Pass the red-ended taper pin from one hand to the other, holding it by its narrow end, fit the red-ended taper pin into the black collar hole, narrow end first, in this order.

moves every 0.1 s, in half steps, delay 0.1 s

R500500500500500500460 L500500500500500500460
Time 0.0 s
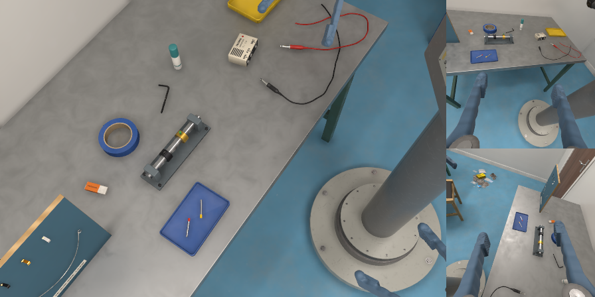C565 R513665390452557433412464532124e542685495 L551694291455556569583497556124e624728243

R488522488498506492460 L480514506494504502460
R468554471494514480460 L446538515484510506460
R447586451491522468500 L414560523476514508500
R437604441489526462460 L396572528470516511460
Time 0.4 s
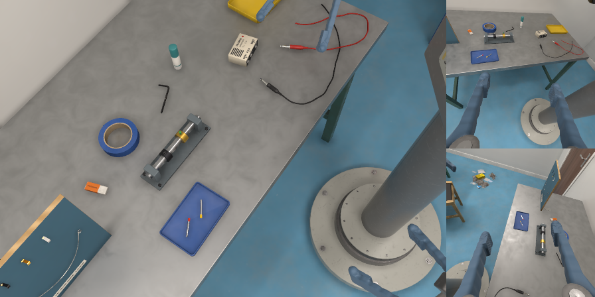C565 R511670388453559434412470536103e541687493 L546697292456558568584500554103e623727242

R433608437487528462460 L390576530468516513460
R431612437487528460460e477572436 L388576530468518513460e439454467
R431612435487528460460 L386576530468518513460e429452469
R431612435487528460465 L386574530468518513479e420450471
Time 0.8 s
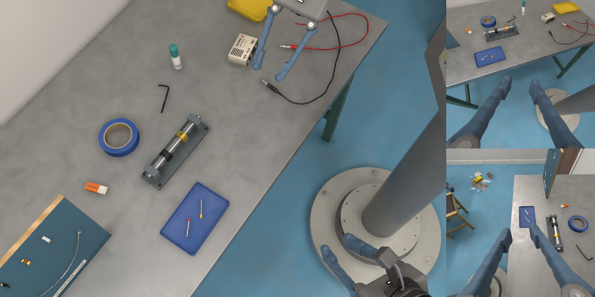C565 R500687378457565437414492550029e537696485 L529709297460567562589513543028e616720236

R431612435487530460500 L384574530468516513500e412450479
R431612435487530460500 L384574530468516515500e404462490
R431612435487530460500 L384574530468518515500e396478506
R431612435489528460500 L384574528468518515500e392496522
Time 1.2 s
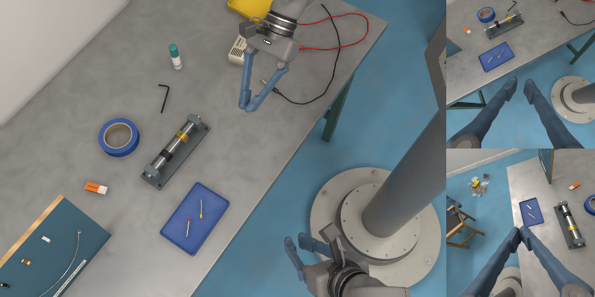C565 R489705367463570438423514562000e534707473 L510720302462575554592525531014e602712232

R431612435487528462500e493540432 L384574530468518515500e391510536
R433612435487528462500 L384576530468518513500e393516546
R433610437487530462500 L386576530466518513500e397518552
R435610437487530460500 L388576530466518513500e403518556
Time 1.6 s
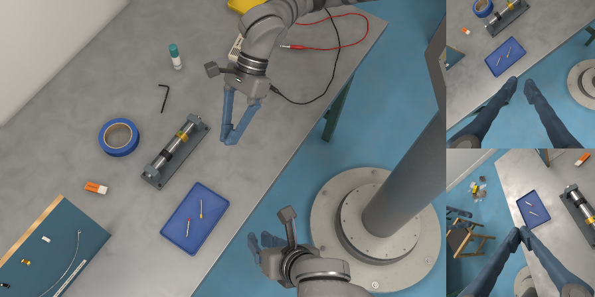C565 R478722356470573439439534571000e533715462 L492733306462581544592535516014e585712236

R435610437487530460500e493522426 L390576530466518515500e409518560
R437610439487530460500 L392576530468518515500e415516563
R437610443487530460500 L396578528468518515500e421516565
R439608443487530462500 L398580528466518513500e425510565
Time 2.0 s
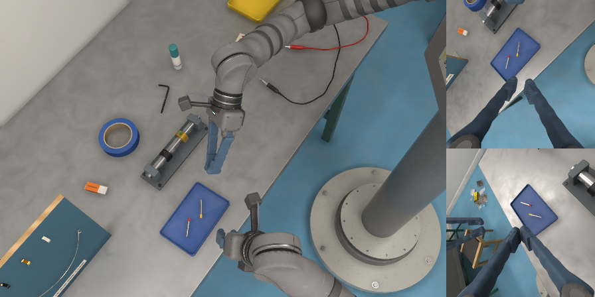C565 R466742345478576438463552577000e532720446 L473746311460586532590543497014e566715248

R441608445487530462500 L402582526466518513500e427498559
R443606447487530462500 L404584526466518513500e429484553
R449598453489528464500 L414578521470518512500e439482549
R459584459489524468500 L428568519474516512500e449486543
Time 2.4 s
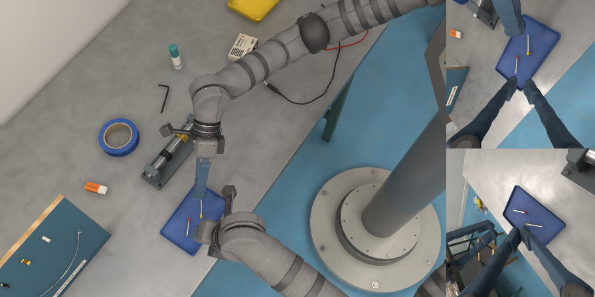C565 R458757338485576437485562577000e532721434 L459758315459588522587545482014e557715255

R472560470494518478500 L448548513480510508500e465490533
R484534484 L470528509488506506500
hold
hold
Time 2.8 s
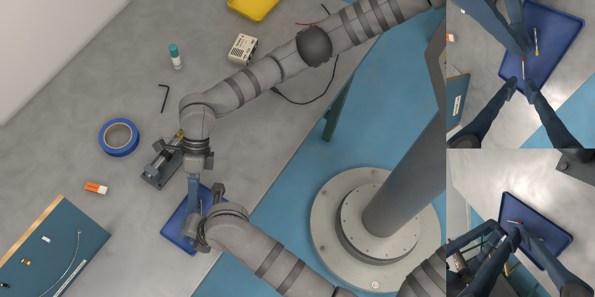C565 R454767333488575435500565576000e531719421 L451766317456589515584546472014e550713261

hold
L500500500
R500500496
R496502480 L500496498
R493504466 L500494498
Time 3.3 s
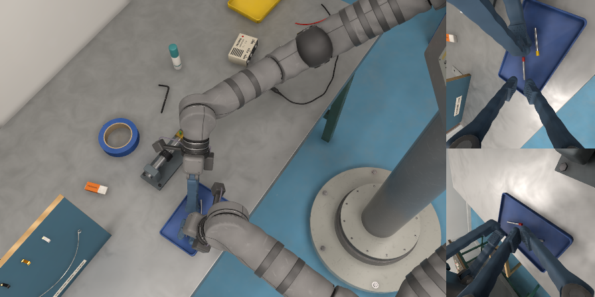C565 R454767333488575435500565576000e532719421 L451766317456588515584547472014e550713261

R491506460 L500492496
R491508468 L500492496
R496510478 L500492498
R498512488
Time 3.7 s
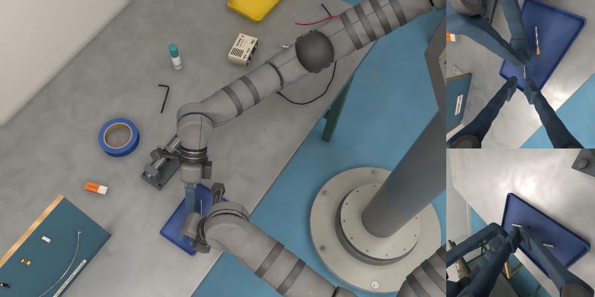C565 R452768327488575435500565576000e531715414 L451765316456588515584547472014e550712260

R500512494 L500496500
R498514500
R500512500
R500510500
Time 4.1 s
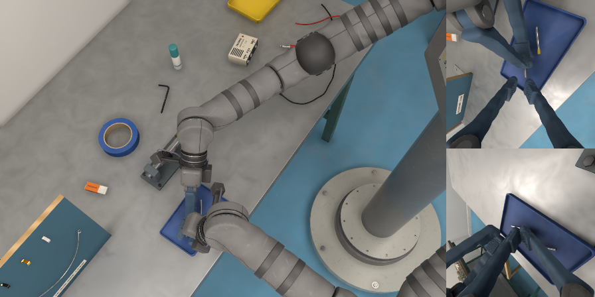C565 R452770326488575435500565576000e531715413 L451764316456588515584547472014e550712260

R500508504
R500506506
R500506510
R502508512
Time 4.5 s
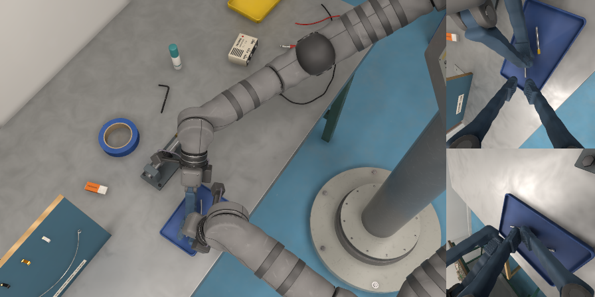C565 R452770326488575435500565576000e531715413 L451764316456588515584547472014e550712260

hold
R500508506500500498500
hold
hold
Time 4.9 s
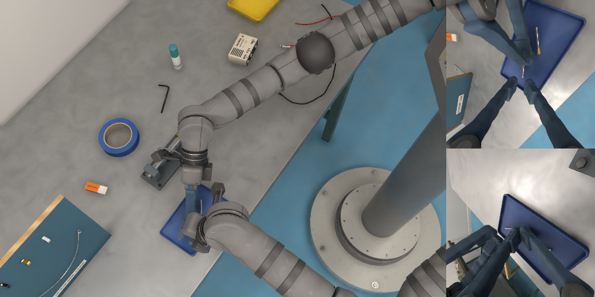C565 R452770328488575435500566575000e531716414 L451764316456588515584547472014e550712260

R502506502
hold
hold
hold
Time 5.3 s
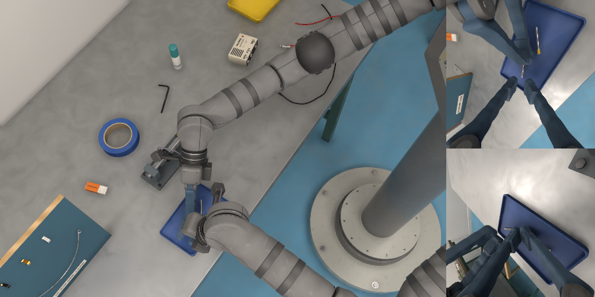C565 R452771328488575435500566575000e531716414 L451764316456588515584547472014e550712260

L500502500
L496514506502498500500
L492526514
L490532520502496502500
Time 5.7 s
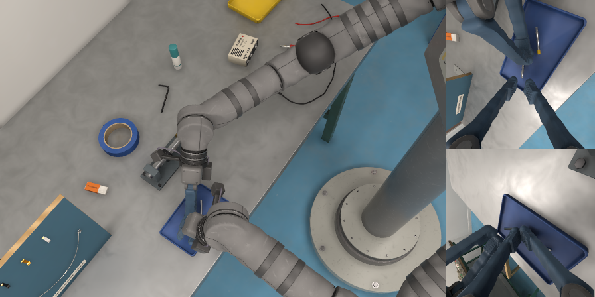C565 R452771328488575435500566575000e531716414 L451765317456588515584547472014e550712260

L490532520e494510516
L492524514e494502510
L494516510e492494504
L496508506e494494500
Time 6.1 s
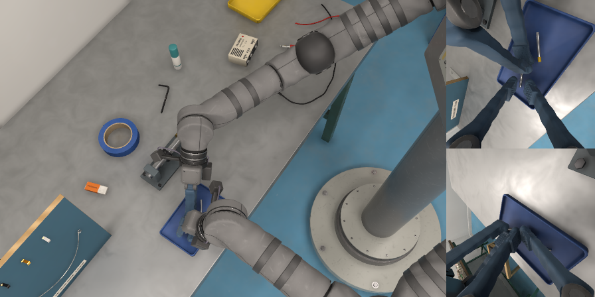C565 R452771328488575435500566575000e531716414 L450770319455588515584548474014e549714263

hold
hold
L500502500502500500486
hold
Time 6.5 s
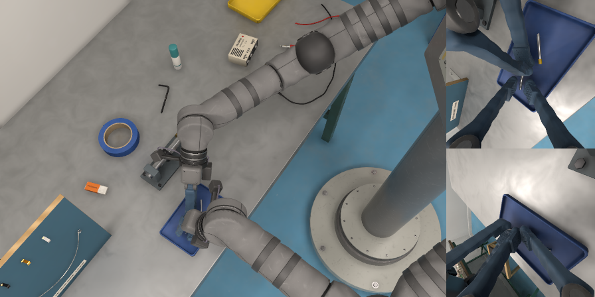C565 R452771328488575435500566575000e531716414 L449771320454588515584548474014e548713263

hold
hold
hold
hold
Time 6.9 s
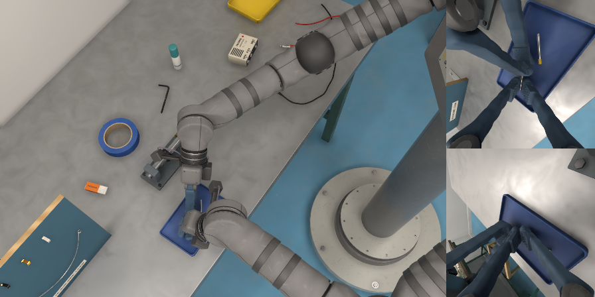C565 R452771328488575435500566575000e531716414 L449771320454588516584548474004e548713263

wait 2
R502496504
R500484510 L500498500
R500464518496504498500 L500484502512496496500
R498446522492506498500 L502470504526490494500
R496440528488508496500 L504458510536486491500
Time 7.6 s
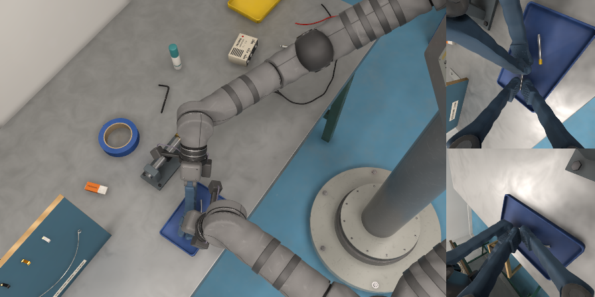C565 R452766330487574434502567575000e531717418 L449769320455587519585548478004e549713262

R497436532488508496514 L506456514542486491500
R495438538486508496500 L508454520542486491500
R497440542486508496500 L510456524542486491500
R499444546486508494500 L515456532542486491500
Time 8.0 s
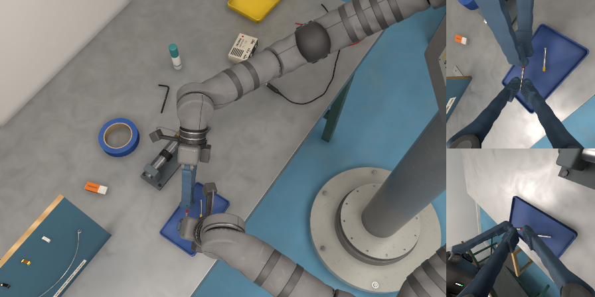C565 R452757335486570430506571570014e531718424 L450763322457584533588547494004e551714261

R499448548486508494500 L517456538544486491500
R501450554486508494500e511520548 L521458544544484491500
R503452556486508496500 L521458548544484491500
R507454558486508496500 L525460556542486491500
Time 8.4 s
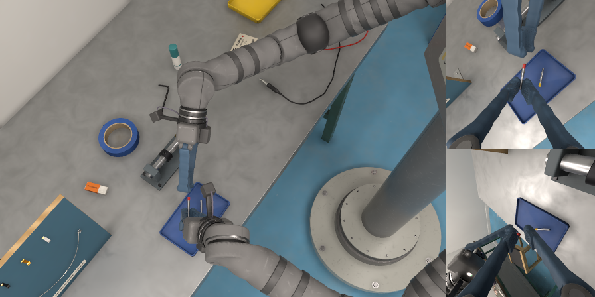C565 R451748344484564425512576563014e532722435 L454755329457575550590541515004e555718259

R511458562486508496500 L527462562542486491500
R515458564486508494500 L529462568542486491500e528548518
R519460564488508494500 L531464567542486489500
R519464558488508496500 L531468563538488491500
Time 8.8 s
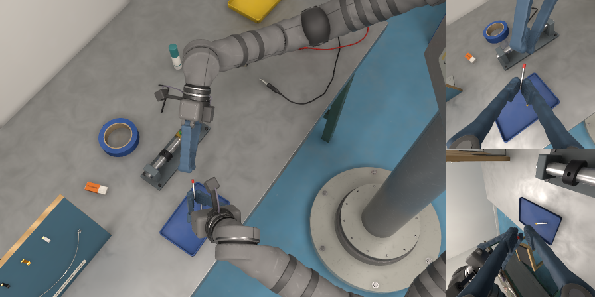C565 R453742353482560422516580558014e535725442 L457750338456566562590533528004e558722260

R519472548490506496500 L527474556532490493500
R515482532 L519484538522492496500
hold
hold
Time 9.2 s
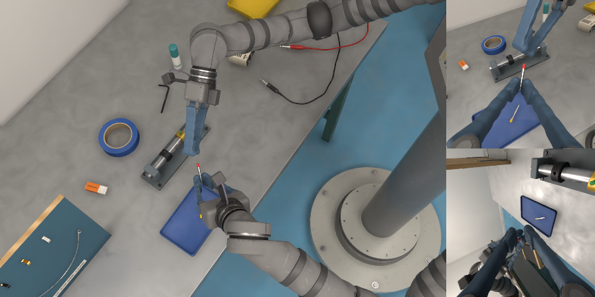C565 R456738360480556420520582553014e538728449 L461746347455556569589524538004e562729264

hold
hold
R500500500
R504500490506502504500
R510496474520504508500
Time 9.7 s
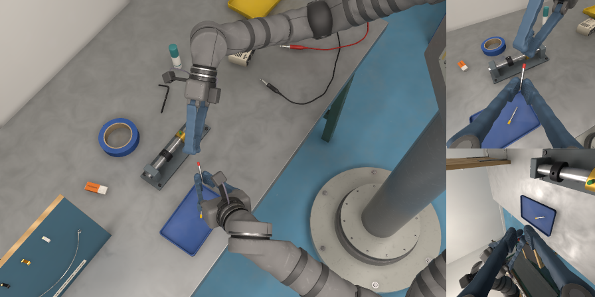C565 R456737360480556420520583553014e539728450 L461746347455556570589524539004e563730264

R513498462528508510500
R513502460530508511500
R509510468524506508500
R506510478514504506500
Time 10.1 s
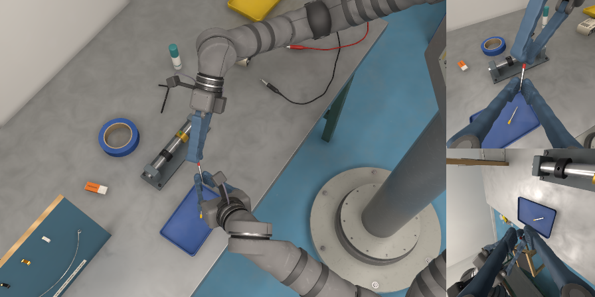C565 R458738354474566430517575564014e536725448 L461746347455556570589524539004e563730264

hold
R502504494
hold
hold
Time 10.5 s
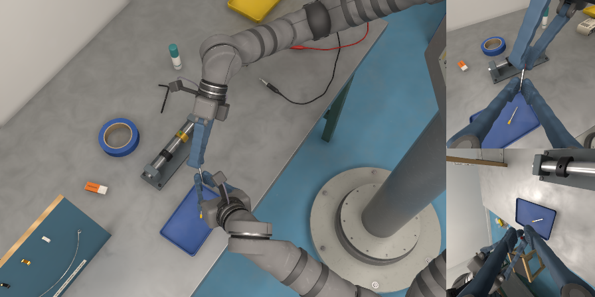C565 R458738353472568432517573566014e536725447 L461746347455556570589524539004e563730264

R500500500500500500486
hold
R500500500
hold
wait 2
